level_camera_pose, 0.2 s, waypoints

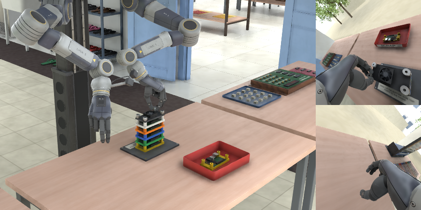R -176 719 1521, 0 100 0, 6 0 -100, 57, tips 15 11 124, 24 83 125, 7 83 125, -10 40 66, -22 39 59. L -3 723 1807, 0 100 0, -100 0 -4, 8, tips 15 -34 124, 24 -56 126, 5 -57 125, -10 -43 56, -22 -42 51. Base. Camera 1686, 0 37 93, 100 -1 0
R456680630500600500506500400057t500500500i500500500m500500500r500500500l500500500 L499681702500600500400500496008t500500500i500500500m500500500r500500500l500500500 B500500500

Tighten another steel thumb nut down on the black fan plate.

R456680630500600500506500400058t499500500 L500681701500600500402500521000t501489497i499505498m500506497
